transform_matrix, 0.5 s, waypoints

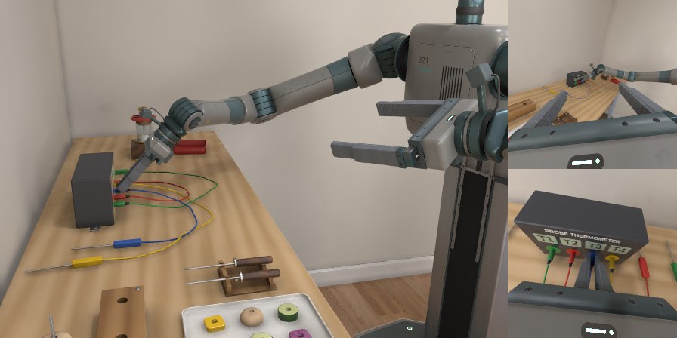R 863 -362 52, 67 -15 -73, -22 -98 0, 11. L 586 280 322, 30 -95 -12, -89 -33 33, 128. Base. Camera 1095 908 509, -42 -85 -31, -90 44 0
right matrix: 0.714 -0.219 0.665 0.863 -0.159 -0.976 -0.151 -0.362 0.682 0.002 -0.731 0.052; gripper: 0.011
left matrix: 0.355 -0.885 0.300 0.586 -0.010 -0.325 -0.946 0.280 0.935 0.333 -0.125 0.322; gripper: 0.128
base: 0.000 0.000 0.000

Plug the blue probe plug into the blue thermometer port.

right matrix: 0.710 -0.218 0.670 0.863 -0.159 -0.976 -0.150 -0.362 0.686 0.000 -0.728 0.052; gripper: 0.030
left matrix: 0.354 -0.886 0.301 0.585 -0.011 -0.325 -0.946 0.281 0.935 0.331 -0.125 0.322
base: 0.000 0.000 -0.001
